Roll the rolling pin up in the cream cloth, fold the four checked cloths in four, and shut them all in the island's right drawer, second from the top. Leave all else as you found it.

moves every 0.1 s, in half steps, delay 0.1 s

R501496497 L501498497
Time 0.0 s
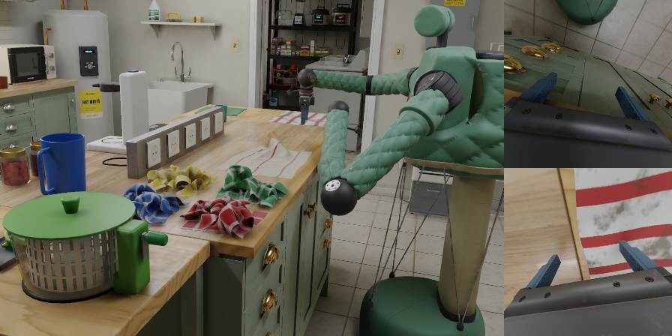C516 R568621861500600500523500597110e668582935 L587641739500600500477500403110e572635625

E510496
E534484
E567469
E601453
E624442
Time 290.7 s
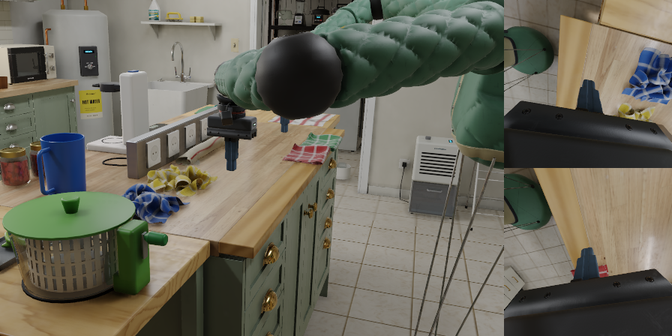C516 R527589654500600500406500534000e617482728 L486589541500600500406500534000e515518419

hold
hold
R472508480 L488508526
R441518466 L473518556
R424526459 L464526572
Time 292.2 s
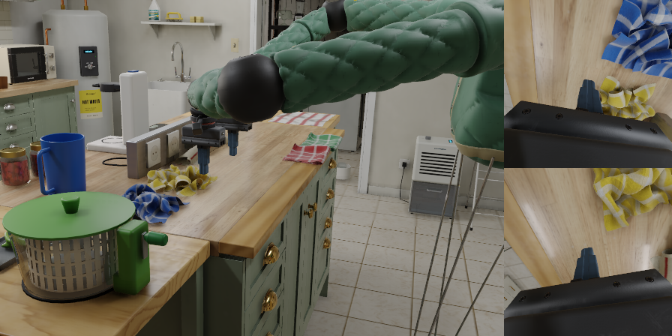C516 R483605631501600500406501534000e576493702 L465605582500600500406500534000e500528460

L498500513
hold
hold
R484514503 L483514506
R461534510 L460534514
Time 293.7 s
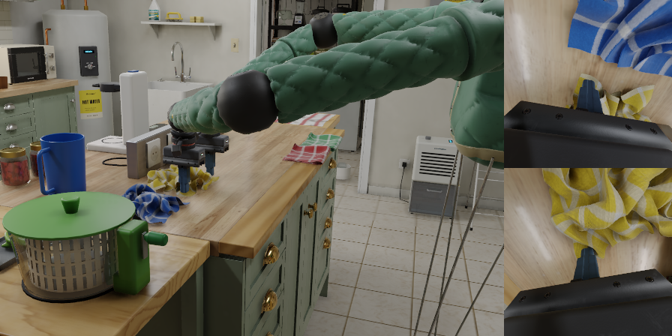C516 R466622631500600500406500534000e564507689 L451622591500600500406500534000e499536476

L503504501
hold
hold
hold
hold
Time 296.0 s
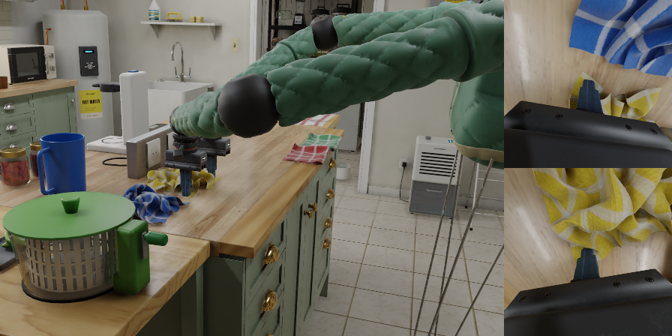C516 R470624632500600500406500534000e566507692 L454624590500600500406500534000e500538474

R540500499 L538500487e502504495
R540500499 L535500485
R540500499 L533500486
R540500499 L536500487
R540500499 L538500487
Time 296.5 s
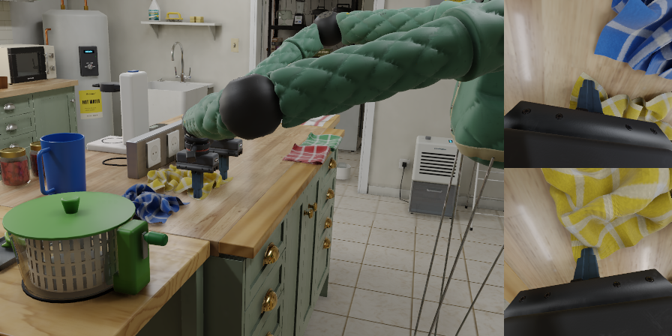C516 R480624632500600500406500534000e570505697 L463624587500600500406500534000e501537468

R539500497 L535500485
R539500497 L535500485
R541500496e506504506 L537500485
R541500496e503502503 L537500485
R541500496 L537500485
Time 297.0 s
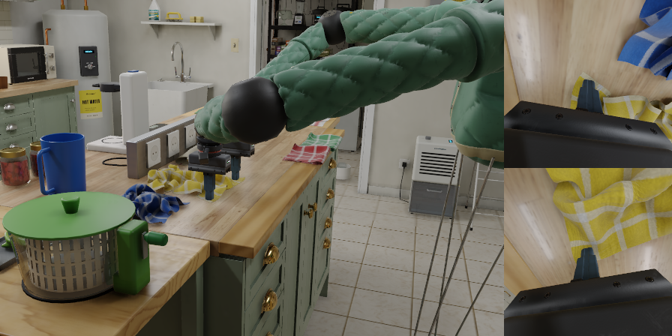C516 R488624631500600500406500534000e574503700 L471624583500600500406500534000e502538464

R541500496 L537500485
R542500498 L537500485
R543500495 L537500485
R543500495 L536500483
R541500496e503502503 L538500482e501502491
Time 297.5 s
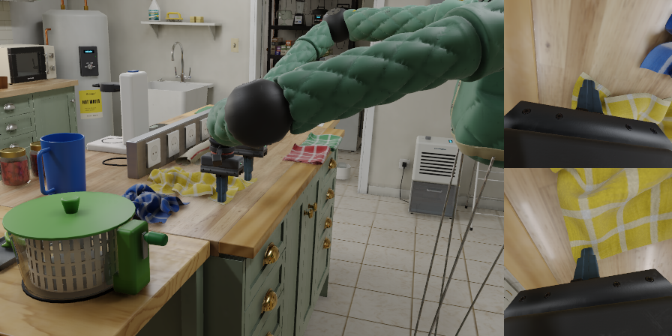C516 R498624630500600500406500534000e578502704 L480624580500600500406500534000e503538458

R543500495 L540500482
R544500493 L538500482
R542500494 L538500480
R542500494 L538500482
R545500495 L538500482
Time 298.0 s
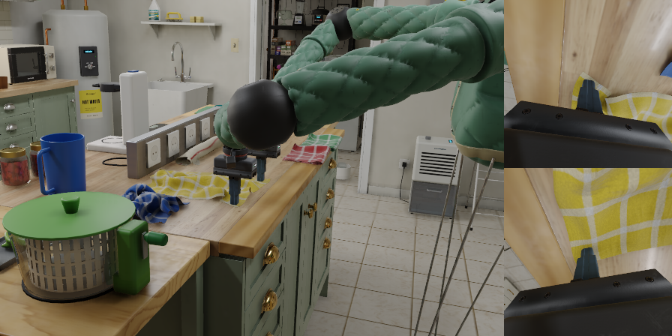C516 R509624629500600500406500534000e582501708 L490624574500600500406500534000e505538452

R543500495 L538500482
R544500493e503502503 L538500480
R544500493 L540500480
R542500494 L538500480
R528500494 L525500487
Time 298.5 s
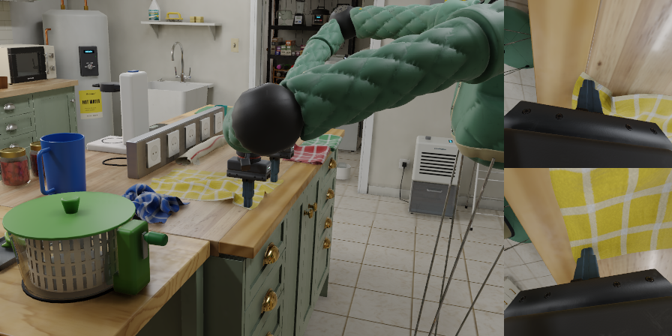C516 R519624628500600500406500534000e585500711 L498624570500600500406500534000e506539448

hold
hold
R502500499
hold
R504500499 L504500499
R515500495 L513500495500496500500
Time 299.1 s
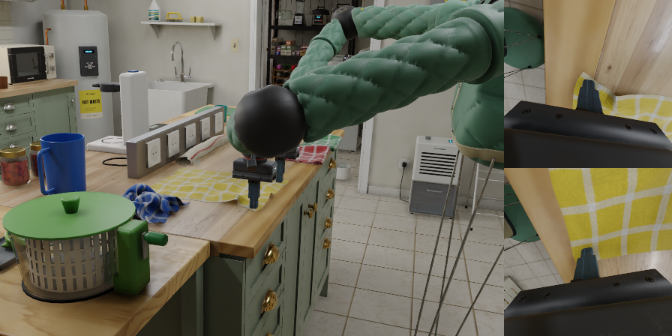C516 R522624627500600500406500534000e587500712 L501624569500600500406500534000e507539446

R526500491 L526500491500492500500e502502499
R532500489 L534500488500488500500
R534500488 L535500485500488500500
R534500488 L535500485500488500500
R533500491 L535500485500488500500
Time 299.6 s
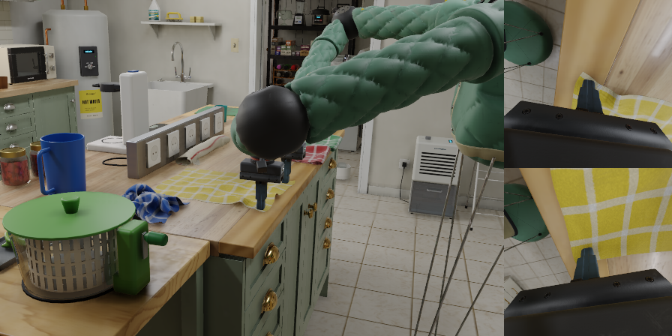C516 R529624625500600500406500534000e588500713 L508624566500600500403500526000e509540443

R533500491 L533500486500488500500
R533500491e497502499 L534500488499488498500
R534500488e497506497 L534500488499488498500
R534500488e508528504 L536500487500488500500
R534500488e519544512 L534500488500488500500
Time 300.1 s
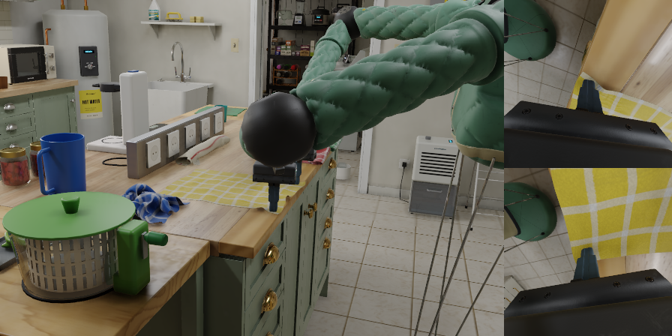C516 R536624623500600500406500534000e590500714 L515624563500600500401500516000e510542440

R533500491e517534511 L532500489500488500500
R521500495e504522501 L523500492
hold
hold
hold
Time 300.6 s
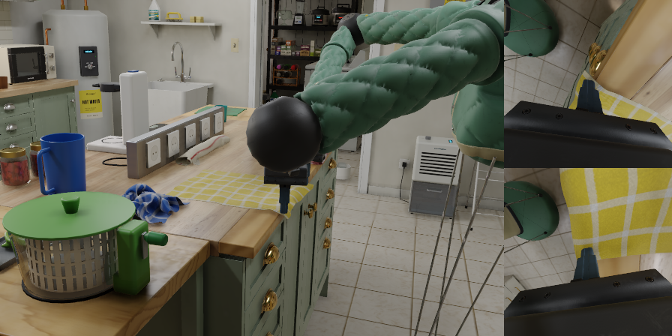C516 R542624621500600500406500534000e594506717 L521624561500600501400500509000e512543438

hold
R502484499 L502484499
R502470499501500502510 L501470497500502500510
R500468500501494508507 L499468498503510508507
R503474501501486515509 L499474498507520514509
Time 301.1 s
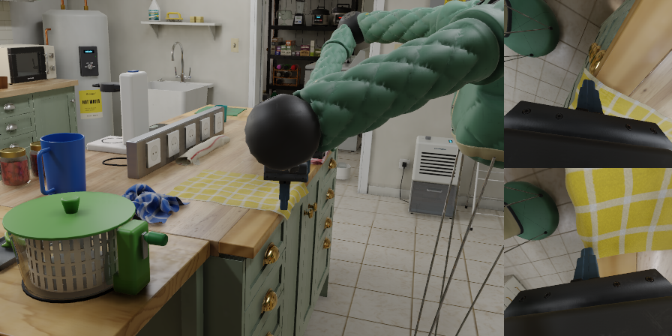C516 R541621621499600500406499533000e594504717 L521621561499600501401499510006e512542437

R506480506502482518500 L502480495508526516500
R509482507503480520507 L503482490509528518500
R513482508501480521500 L504482486510528518506
R516484509500482519504 L505484483510528518507e510482469
R519486512500482519500e534496518 L505484483509526518500
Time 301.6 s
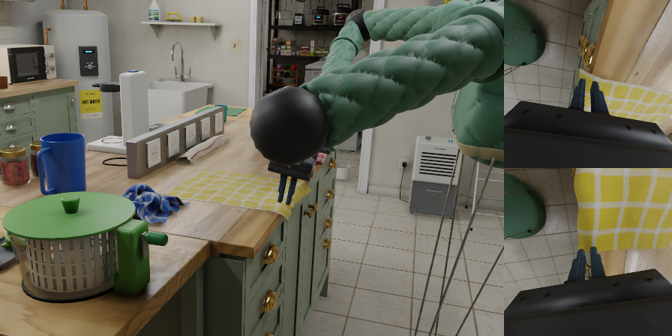C516 R543616622482598500403482517015e601502721 L521616559486598511407483532015e513538431

R519486512502482518504 L507486483509528518504
R520486510502482518500e549520525 L508488480510526516500
R521488512500482519504e565540528 L508488480510526516504
R524490513501482521500e564534526 L510488480509528518500
R522490509501482521503 L511488483509528518503
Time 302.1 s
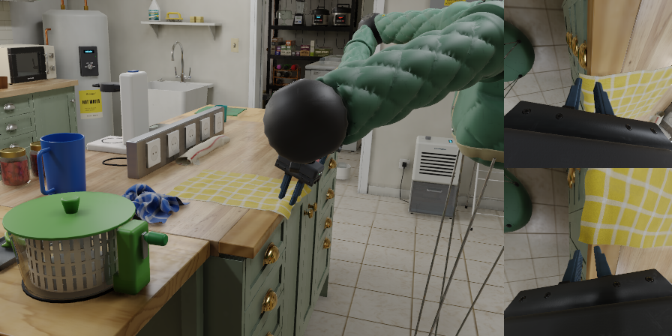C516 R548613626466594496406466501023e615505728 L522613554474594524422465552023e518534421

R519492506500482519500 L510492486510526516500
R518494504500480519504 L510494486510526518504
R515494501502480518500 L509494490510528518500
R512494498501482521503 L508494493510526518503
R507496495499490526500 L508496497517516519500
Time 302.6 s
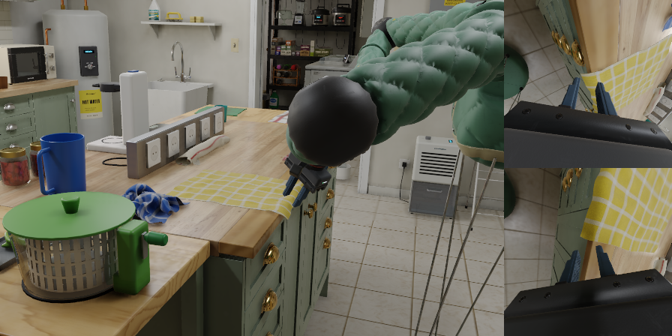C516 R552611627451587490415450485033e629509733 L525611551468586539443450565033e525532410

R506498498495498534504 L509498501524506521504
R505502496492500537500 L509504501529500522500
R507506495492500537503 L507506502530498524503
R504512494492500537500 L504512501530500524500e540538475
R504516494492500537503 L504516501530500524503e540540480
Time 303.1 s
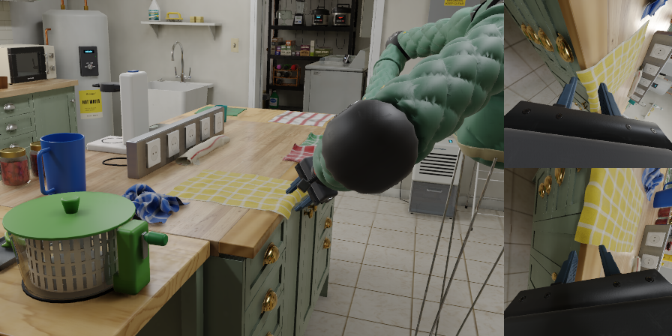C516 R553612626428568485434427486040e644521736 L526612551455568558458426553040e535538400

R503520497492500537500 L504520501530500524500
R503522497492500537504 L506522500530500524504
R505524496492500537500e525558487 L508524499530500524500
R507526495492500537503 L508526499530500524503
R505526496494500536500 L506526500529500524500
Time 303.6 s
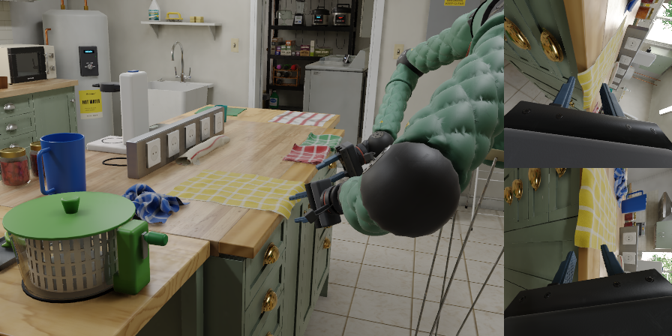C516 R554619625410540481461408492050e655537734 L527619551444540572475408532050e547550395

R505528496493500534500 L506526498529500522500
R503516497495500523500 L506516500518500515500
R503504497
L500496500
hold
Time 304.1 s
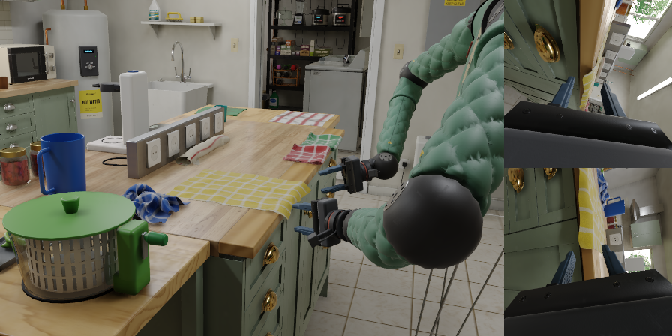C516 R555623624404521480479402496050e658548731 L528624551440521577487402516050e555561394

hold
hold
R490500497 L494500508
R480504492 L488504519
R473506490501500497500 L483506523497500499500
R473506490 L483506523
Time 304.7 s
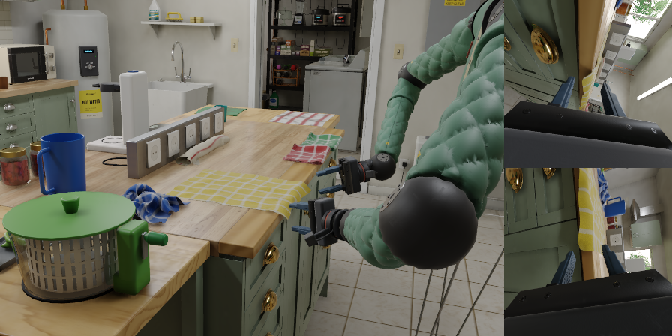C516 R551624623405522480479402496050e655549730 L526625554440522577487402517050e553562397

R474506492501500497500e466504493 L485504522497500499500e477508525
R476506492501500497497 L486504522499500498497
R475506490 L485504522499500498500
R478506491499500498500 L486506520497500499500
R487500494499500498492 L491500512497500499500
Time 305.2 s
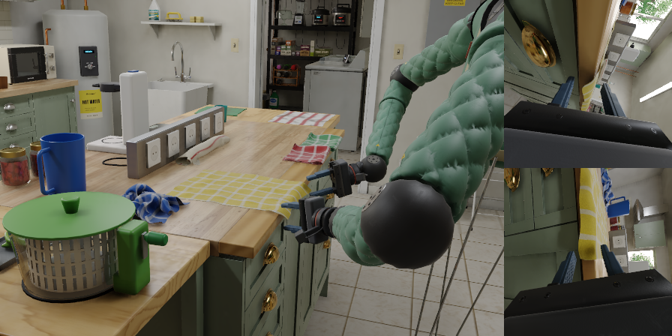C516 R544627621405524480477403495047e648551728 L521627560440524576486403519047e549565402

R497496497501500497483 L499494504499500498483
R504492499
R504492501500500500492 L504492499500500500492
R502494499500500500500 L504492499
R502494499500500500491 L502492499498500501491
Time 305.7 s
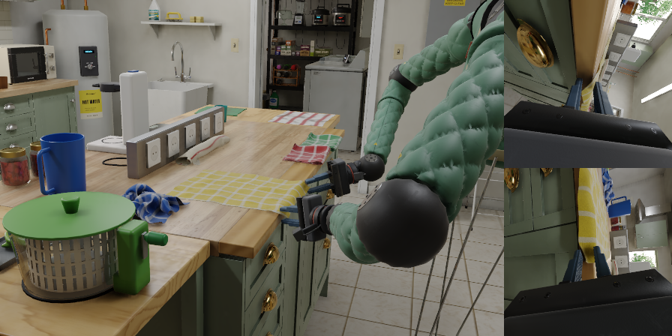C516 R543626621405525480476403495022e647550728 L521625561440525576485403519022e548564402

R502492499 L502494499
R502492499500500500494 L502494499499500498494
R504492499501500497500 L504494499
R504492499 L502494499
L502494499
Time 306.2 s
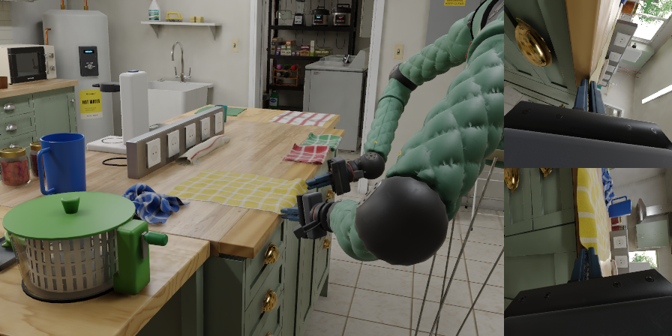C516 R544625621406526480475403494004e648550729 L521624561441526576484403520004e548564402

hold
hold
R502498499500500500495 L502498499500500500495
hold
hold
hold
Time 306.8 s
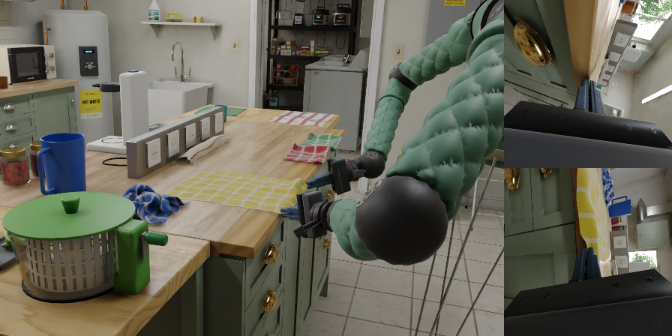C516 R544624621406526480474404494002e648549729 L521624561440525576484403520002e548564402

hold
hold
R501490497492500494500 L503496497500500489500
R501484497485502486500 L503490497501498478500
R502476499481504481500e495472510 L504484499501496472500
R502472499481504481500 L503476501503496471500
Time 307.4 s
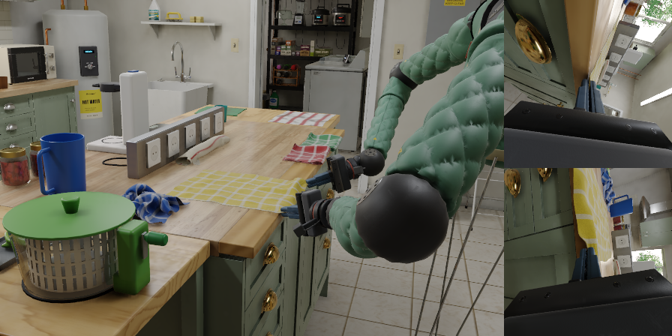C516 R544623621407529479470405500002e648548729 L521623561442529576477405519002e548562402

R501468497481502481500 L503472501503498471500
R501466497481502481500 L501468502503498473500
R498460501484502478500 L498464501498498475500e470458504
R495456504488500477500 L496460501493500475500e460448508
R491448505491500475500 L491452503491500475500e455440512
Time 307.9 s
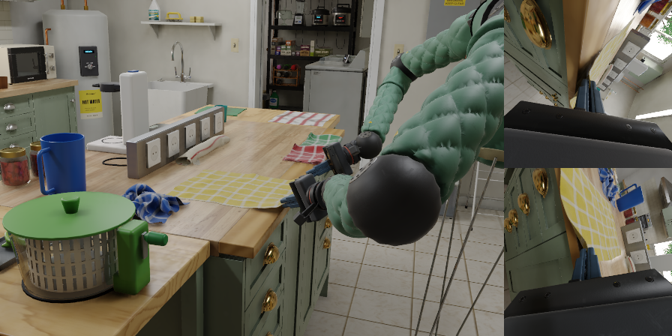C516 R543614621413543475452414517002e648536733 L521615561449543575452414517002e541551401

R487444505491500475500 L487448507491500475500
R484436508491500475500 L486442507491500475500
R480430509491500475500e467412509 L484434510491500475500
R479428512491500475500 L482430510491502475500
R476428511491500475500 L480430509491502474500
